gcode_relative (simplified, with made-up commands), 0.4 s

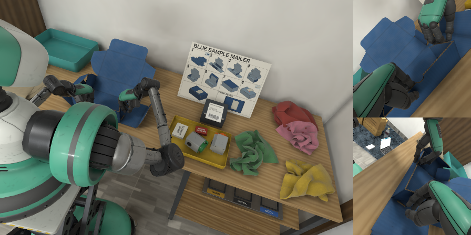R 462 -147 55, 3 0 -100, 11 99 1, 3, tips 15 37 124, 21 56 125, 4 56 125, -12 56 121, -27 59 109. L 442 28 64, 7 -4 -100, -91 40 -8, 0, tips 17 -38 124, 21 -51 126, 3 -47 123, -13 -47 122, -28 -49 109. Base. Camera -229 -397 854, 67 1 -75, 17 -98 14

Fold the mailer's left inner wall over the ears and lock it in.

T1 G91 G1 X-4.8 Y31.3 Z0.8 A0.0 B0.0 C0.0 S3.4
